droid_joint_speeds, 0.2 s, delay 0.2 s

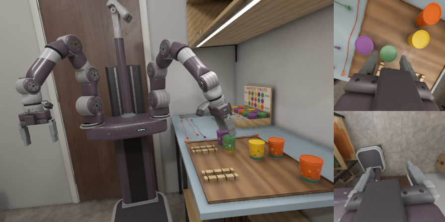R joints 35 -8 23 122 0 43 -35, 274 -341 129, 0 0 -100, 0 -100 0, 94. L joints 26 2 43 87 -28 42 86, 387 428 104, -1 34 -94, 100 4 0, 65. Torso joints 604. Base. Camera 1031 80 347, -97 15 -20, 17 98 -8

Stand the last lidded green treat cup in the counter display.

[0.00, 0.00, 0.00, 0.00, 0.00, 0.00, 0.00, 0.00, 0.02, 0.10, 0.13, 0.00, -0.10, -0.20, 0.12, 0.31, 0.000, 0.000, 0.000, 0.00]
